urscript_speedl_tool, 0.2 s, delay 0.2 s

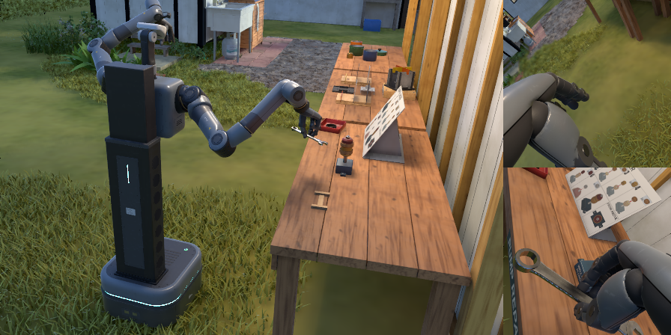R 262 688 1905, 0 100 -1, 83 0 56, 12, tips 16 33 123, 25 62 125, 6 63 124, -13 42 57. L -445 466 2687, 0 100 0, -31 0 -95, 96, tips 17 13 122, 29 -106 123, 6 -107 125, -18 -107 121. Base. Camera 1719, 2 41 91, 100 -4 0

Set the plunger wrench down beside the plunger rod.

speedl(in_tool([0.088, 0.174, -0.002, 0.00, -0.01, -0.70]), a=5) # right
rq_move(254) # right
set_thumb([0.000, 0.000, 0.000]) # right
set_index([0.000, 0.000, 0.000]) # right
set_middle([0.000, 0.000, 0.000]) # right
set_ring([0.000, 0.000, 0.000]) # right
speedl(in_tool([0.000, 0.000, 0.000, 0.00, 0.00, 0.00]), a=5) # left
rq_move(0) # left
set_thumb([0.000, 0.000, 0.000]) # left
set_index([0.000, 0.000, 0.000]) # left
set_middle([0.000, 0.000, 0.000]) # left
set_ring([0.000, 0.000, 0.000]) # left
set_base([0.000, 0.000, 0.00])
